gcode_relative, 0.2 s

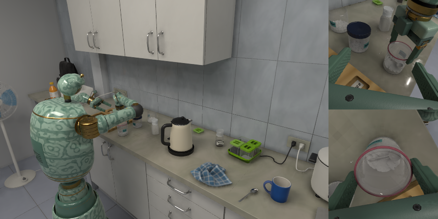R 467 11 97, 0 0 -100, -91 42 0, 85. L 452 171 194, 46 -80 -38, -87 -50 -1, 100. Base. Camera -436 -1290 818, 68 63 -37, 67 -74 -3

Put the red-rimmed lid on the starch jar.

T1 G91 G1 X0.3 Y-0.4 Z9.1 A0.1 B0.3 C0.0 S99.9
T2 G91 G1 X-3.3 Y-29.6 Z-17.6 A0.0 B0.3 C-3.2 S106.3
